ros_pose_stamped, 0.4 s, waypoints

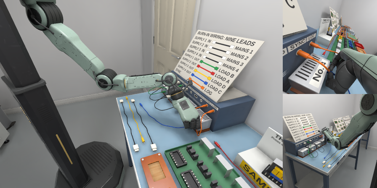R 327 -694 36, 21 -16 -96, -58 -81 1, 0, tips 20 45 129, 25 67 132, 8 54 76, -14 52 67. Base. Camera -210 -826 547, 64 55 -53, 63 -77 -4
pose: {position: {x: 0.3272, y: -0.6937, z: 0.0363}, orientation: {x: 0.944, y: -0.303, z: 0.125, w: 0.044}}
gripper: {position: 0.0000}
thumb: {thumb_x: 0.0202, thumb_y: 0.0445, thumb_z: 0.1291}
index: {index_x: 0.0245, index_y: 0.0668, index_z: 0.1325}
middle: {middle_x: 0.0084, middle_y: 0.0541, middle_z: 0.0762}
ring: {ring_x: -0.0135, ring_y: 0.0516, ring_z: 0.0671}
base: {forward: 0.0000, left: 0.0000, turn_left: 0.000}

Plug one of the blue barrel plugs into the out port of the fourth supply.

pose: {position: {x: 0.3219, y: -0.6899, z: 0.0441}, orientation: {x: 0.944, y: -0.302, z: 0.124, w: 0.044}}
gripper: {position: 0.0097}
thumb: {thumb_x: 0.0221, thumb_y: 0.0355, thumb_z: 0.1290}
index: {index_x: 0.0235, index_y: 0.0778, index_z: 0.1307}
middle: {middle_x: 0.0084, middle_y: 0.0520, middle_z: 0.0861}
ring: {ring_x: -0.0135, ring_y: 0.0488, ring_z: 0.0789}
base: {forward: 0.0001, left: 0.0000, turn_left: 0.000}
